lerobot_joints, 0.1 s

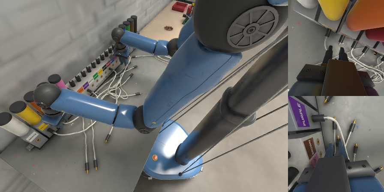R joints -13 19 79 -10 -99 94, 546 -145 898, 2 -18 -98, -99 -13 0, 19. L joints 22 11 99 2 -95 -6, 520 386 944, 25 7 -97, 27 -96 0, 24. Torso joints 775. Base. Camera 98 460 1507, 25 -55 -80, -88 -47 5
{"right_j1.pos": -13.5, "right_j2.pos": 19.1, "right_j3.pos": 79.3, "right_j4.pos": -10.4, "right_j5.pos": -99.3, "right_j6.pos": 94.2, "right_grip.pos": 20, "left_j1.pos": 22.0, "left_j2.pos": 10.6, "left_j3.pos": 98.9, "left_j4.pos": 1.7, "left_j5.pos": -94.7, "left_j6.pos": -5.9, "left_grip.pos": 26, "t1.pos": 775.0, "forward.pos": 0.0, "left.pos": 0.0, "turn_left.pos": 0.0}

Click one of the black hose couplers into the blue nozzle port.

{"right_j1.pos": -13.5, "right_j2.pos": 18.6, "right_j3.pos": 77.5, "right_j4.pos": -10.3, "right_j5.pos": -96.9, "right_j6.pos": 94.6, "right_grip.pos": 20, "left_j1.pos": 22.2, "left_j2.pos": 7.0, "left_j3.pos": 104.3, "left_j4.pos": -2.9, "left_j5.pos": -96.8, "left_j6.pos": 11.2, "left_grip.pos": 26, "t1.pos": 775.0, "forward.pos": -0.1, "left.pos": 0.0, "turn_left.pos": 0.0}
